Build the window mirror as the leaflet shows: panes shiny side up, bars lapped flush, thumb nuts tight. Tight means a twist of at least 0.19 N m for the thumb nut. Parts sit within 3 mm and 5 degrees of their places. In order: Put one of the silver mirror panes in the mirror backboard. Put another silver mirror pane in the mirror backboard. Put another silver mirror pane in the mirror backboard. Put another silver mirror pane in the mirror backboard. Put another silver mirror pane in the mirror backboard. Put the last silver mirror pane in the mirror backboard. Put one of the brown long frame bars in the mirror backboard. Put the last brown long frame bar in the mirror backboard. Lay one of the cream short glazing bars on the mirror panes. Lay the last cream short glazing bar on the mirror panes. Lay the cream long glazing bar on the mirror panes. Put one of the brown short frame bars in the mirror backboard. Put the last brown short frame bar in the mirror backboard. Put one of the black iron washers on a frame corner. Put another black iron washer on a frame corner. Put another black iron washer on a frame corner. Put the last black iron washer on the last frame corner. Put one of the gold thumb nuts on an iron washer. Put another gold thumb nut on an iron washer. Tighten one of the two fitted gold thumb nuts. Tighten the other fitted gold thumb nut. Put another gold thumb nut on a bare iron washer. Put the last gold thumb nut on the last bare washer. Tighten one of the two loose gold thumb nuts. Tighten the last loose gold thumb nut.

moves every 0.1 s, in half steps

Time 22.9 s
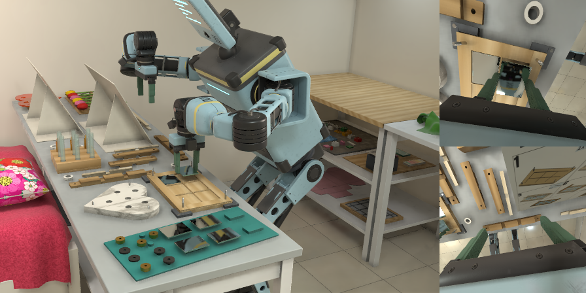C520 R437629738499600500455500589110e416609804 L480672663500600499590500543055e526615602

L500518498
L500518498
L500512500
L500508500
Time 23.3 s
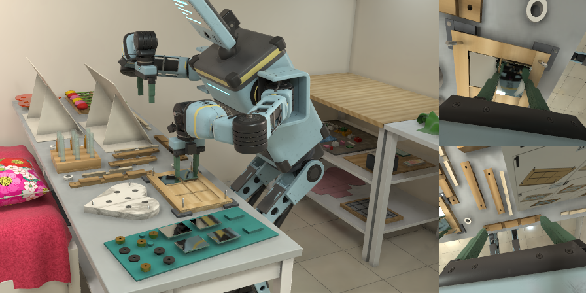C520 R437629738499600500455500589110e416609804 L480675662500600499590500544055e527616602

L500506500
L500504500
L500502500
hold
hold
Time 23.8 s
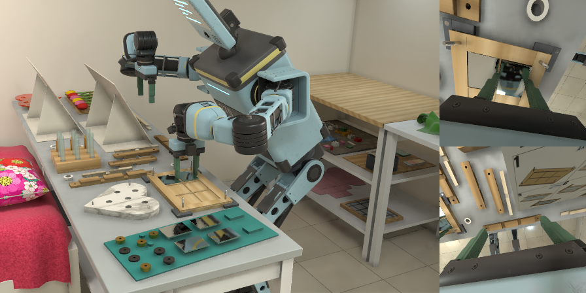C520 R437629738499600500455500589110e416609804 L480676662500600499590500543055e527617602

L500500500502500500514
L500500500502500500507
hold
hold
